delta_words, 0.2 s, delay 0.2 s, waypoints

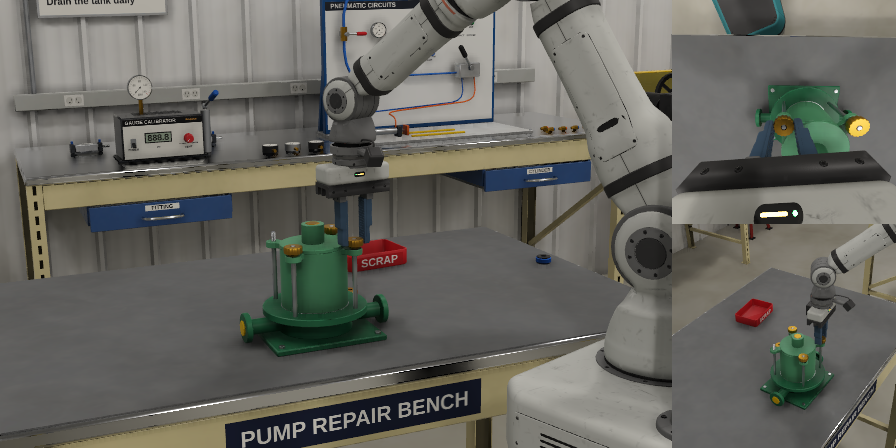R 21 371 1489, 0 100 1, -89 0 -45, 28. Camera 544, -1 23 97, 100 2 0

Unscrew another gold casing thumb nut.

R left 2 near 2 tipnear 1 ccw 8 open 9
